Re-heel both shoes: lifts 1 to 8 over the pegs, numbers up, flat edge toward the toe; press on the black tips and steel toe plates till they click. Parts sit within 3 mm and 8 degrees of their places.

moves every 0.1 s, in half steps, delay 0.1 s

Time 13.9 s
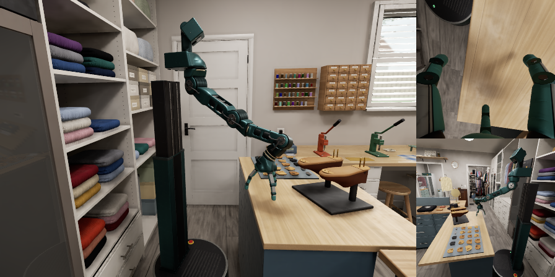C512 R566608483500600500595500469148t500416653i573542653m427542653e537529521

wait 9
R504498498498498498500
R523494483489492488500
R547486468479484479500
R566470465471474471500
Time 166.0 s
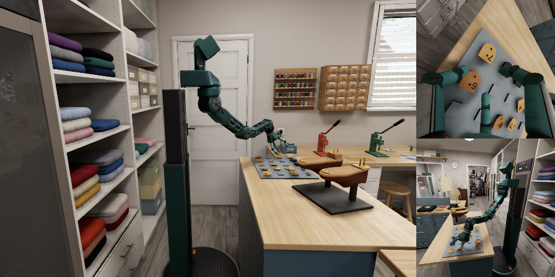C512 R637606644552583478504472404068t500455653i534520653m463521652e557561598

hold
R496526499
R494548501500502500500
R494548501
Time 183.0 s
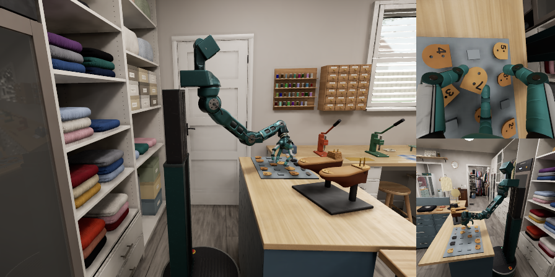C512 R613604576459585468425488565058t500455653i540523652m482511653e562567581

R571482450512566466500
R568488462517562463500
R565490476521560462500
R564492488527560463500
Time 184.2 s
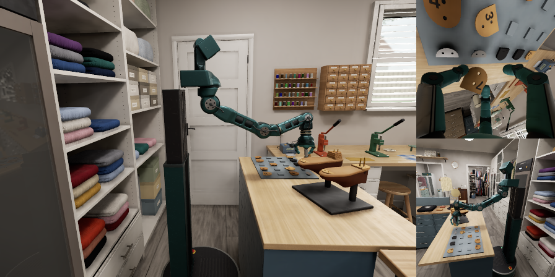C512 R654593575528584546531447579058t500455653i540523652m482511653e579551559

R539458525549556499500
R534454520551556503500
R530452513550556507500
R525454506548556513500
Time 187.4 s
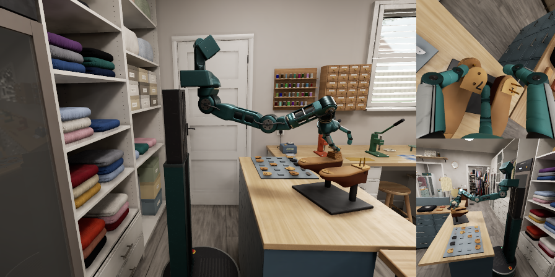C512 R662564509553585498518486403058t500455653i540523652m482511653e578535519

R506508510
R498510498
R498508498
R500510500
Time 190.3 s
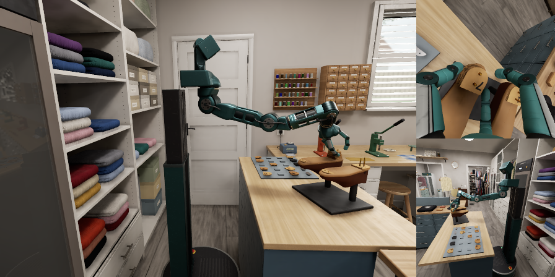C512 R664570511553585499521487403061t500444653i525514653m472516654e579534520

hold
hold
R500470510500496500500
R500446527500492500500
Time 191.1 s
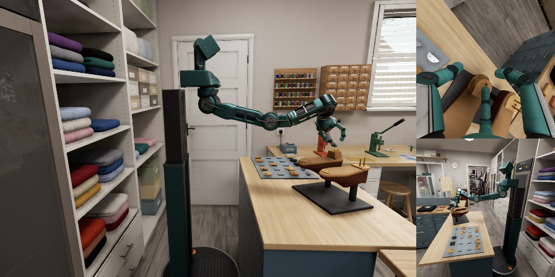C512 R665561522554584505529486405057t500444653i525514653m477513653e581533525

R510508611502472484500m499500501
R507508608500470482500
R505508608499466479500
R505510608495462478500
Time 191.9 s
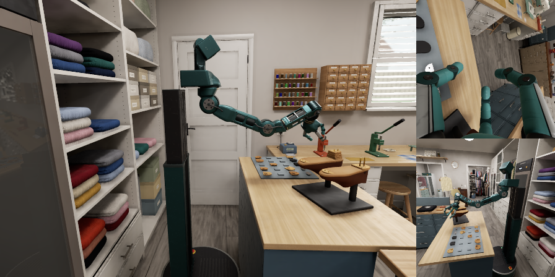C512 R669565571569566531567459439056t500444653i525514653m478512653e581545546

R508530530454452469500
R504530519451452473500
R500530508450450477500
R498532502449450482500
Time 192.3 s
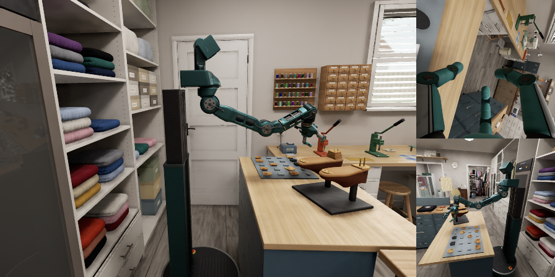C512 R671572577570562534570431483056t500444653i525514653m478512653e581547554

R493532494446452486500
R488532491445452490500
R480532487446450496500
R475532484446448502500
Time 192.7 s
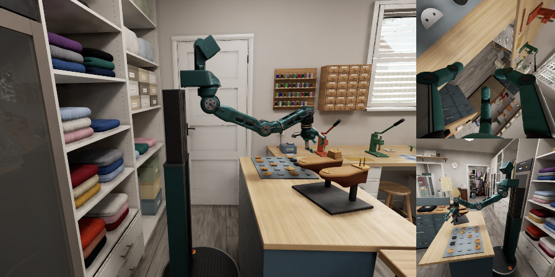C512 R669579576564569533560428535056t500444653i525514653m478512653e581548558

R471530485447450507500
R466528486448450511500
R459526491449448517500
R454526494451448520500
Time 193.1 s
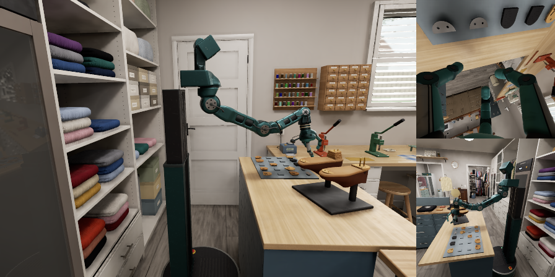C512 R662585573548584526541453578056t500444653i525514653m478512653e579549563

R448526505454448523500
R441526516457446527500
R433526532463444529500
R428528547469440530500
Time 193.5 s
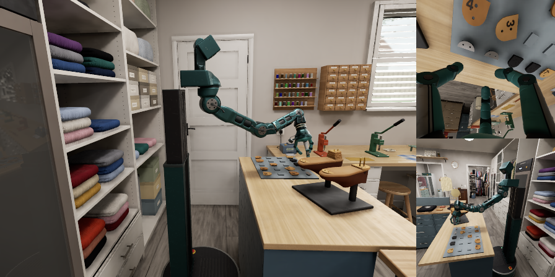C512 R650591574524596510511487599056t500444653i525514653m478512653e577552570

R425532561476442525500
R421534569483444523500
R419536570489448520500
R419536568495450515500
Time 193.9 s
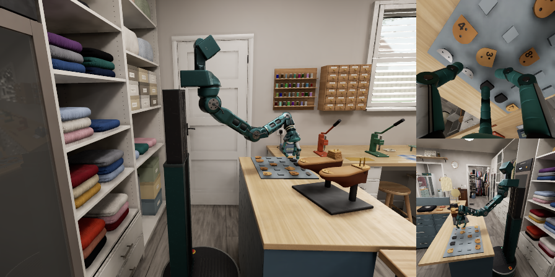C512 R633598587505600500471501596056t500444653i525514653m478512653e569560579

R419540568500450510500
R422540567501452506500
R430534556502456500500
R441528544503464497500
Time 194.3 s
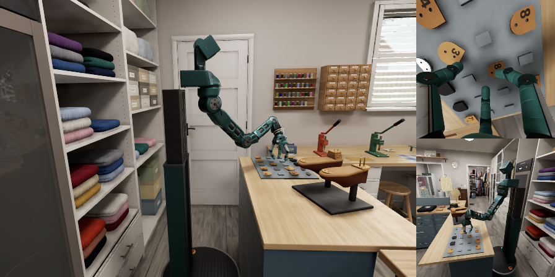C512 R616606601499600499439500579056t500444653i525514653m478512653e556572584

R464518525502478498500
hold
hold
hold
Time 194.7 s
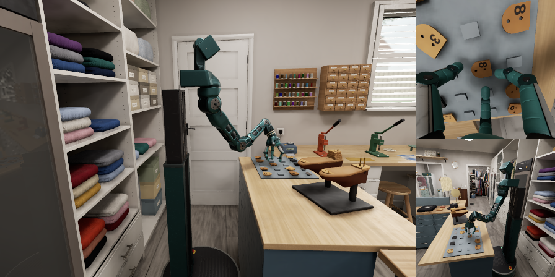C512 R610609606500600500429500570056t500444653i525514653m478512653e548578584

hold
R500524502
R500546502
R500546500
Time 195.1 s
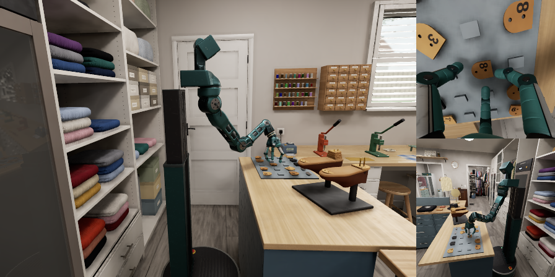C512 R610612606499600500429500570056t500444653i525514653m478512653e547578584

R500530500
R500516500
hold
hold
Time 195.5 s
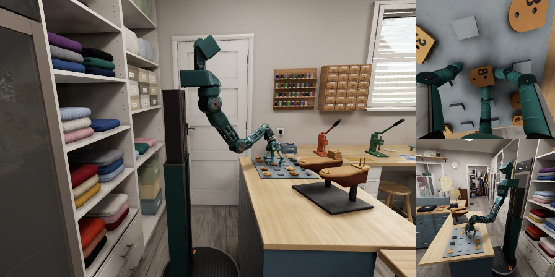C512 R610618606499600500429500570056t500444653i525514653m478512653e546580583

hold
Rt500517500i494496500m505497500
hold
hold
hold
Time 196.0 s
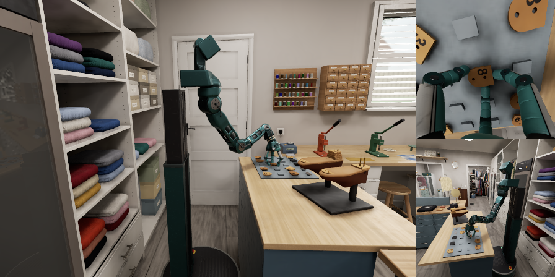C512 R610618606500600500429500570041t500458653i521512653m482511653e546580583

Rt500506499i496498499m502499499
Rt500508498i495497498m503498498
Rt500511497i493496498m504498497
Rt500512496i492495497m505497497
Rt500513496i490494496m506497497
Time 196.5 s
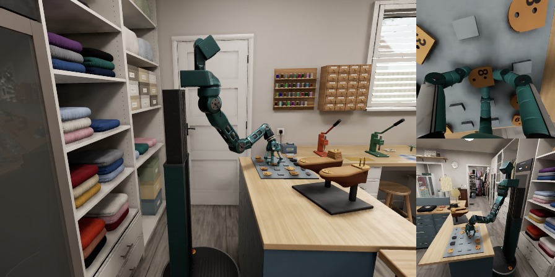C512 R610618606500600500429500570040t500460653i520512653m482511653e546580583

Rt500513496i489494495m507496497
hold
hold
R504470491
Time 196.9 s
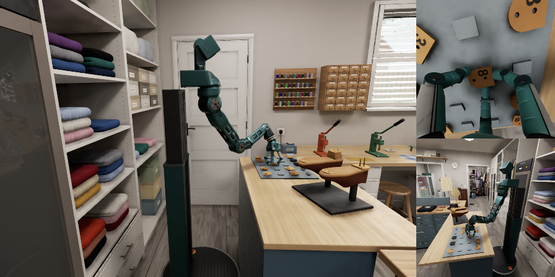C512 R610618606500600500429500571039t500461652i520511653m482511652e546580583

R513440478
R529432451500498500500
R543440426500494500500
R550444413500492500500
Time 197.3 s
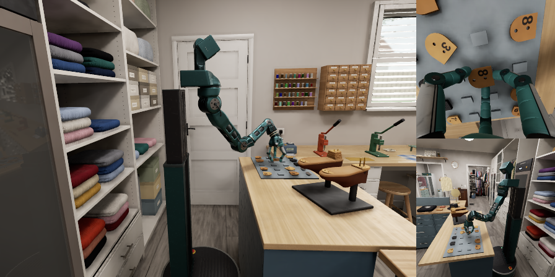C512 R614607599500600500428500570039t500461652i520511653m482511652e549578582

R553446411500492500500
R553448411500492500500
R551448411500492500500
R551446411500490500500
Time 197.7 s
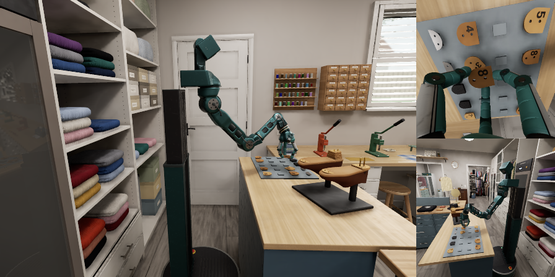C512 R625596580500600500424499565039t500461652i520511653m482511652e558574574

R551446411500490500500
R553448411500490500500
R552448413498490500500
R552446413498490500500
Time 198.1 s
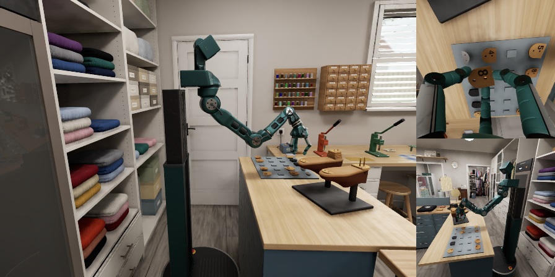C512 R636585561499600501420499559039t500461652i520511653m482511652e568566565

R550446413500490498500
R550448413500490498500
R551448411500492498500
R553446411500492500500
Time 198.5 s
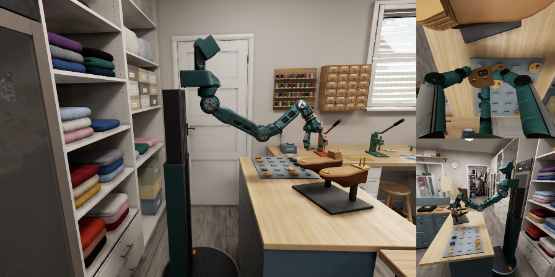C512 R647574543499600500415499553039t500461652i520511653m482511652e577555554

R550450413500492500500
R546464422
R540480433500496498500
R523492462
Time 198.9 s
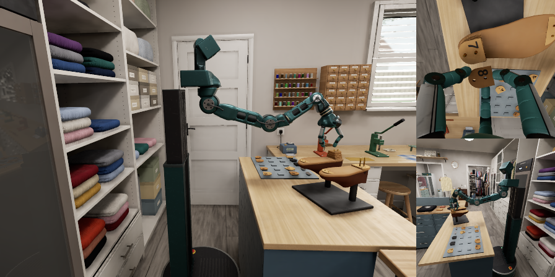C512 R657565525498600500413498550039t500461652i520511653m482511652e584538543

R507498487
hold
R500500502
hold
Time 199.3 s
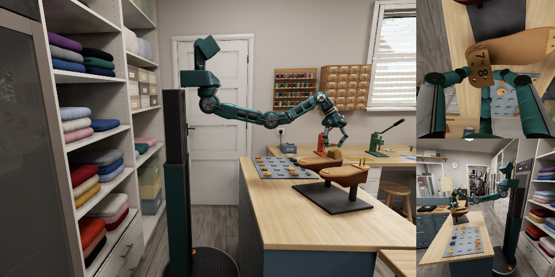C512 R659564522499600501413499549039t500461652i520511653m482511652e585534540

hold
R507506477497500503500
R511510459496502507500
R507510467497502505500
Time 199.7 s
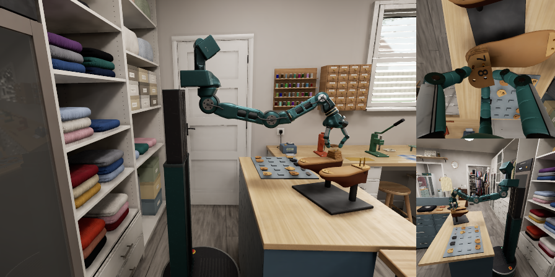C512 R660565519497600499413498549039t500461652i520511653m482511652e585533540

R503510486
R500510498
R500508502
R500508502
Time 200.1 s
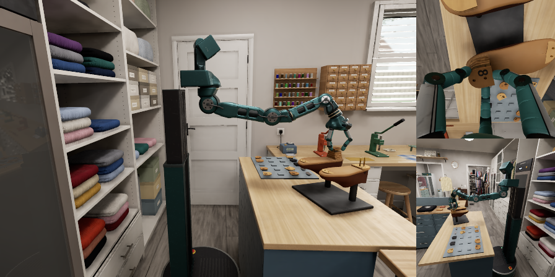C512 R660567516496600498413497549039t500461652i520511653m482511652e585529538

R500508500
R500510500
R500512500
hold
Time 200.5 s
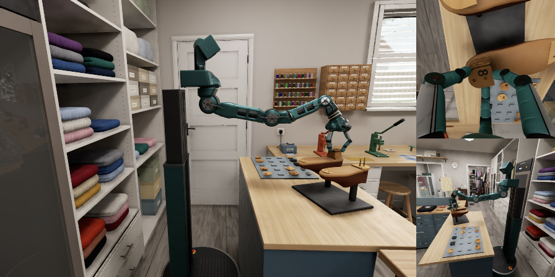C512 R660569516496600498413497549039t500461652i520511653m482511652e585530538

R500504500
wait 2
Rt500492500i510506500m490506500
Rt500487500m491505500
Rt500483499i509505499m492505498
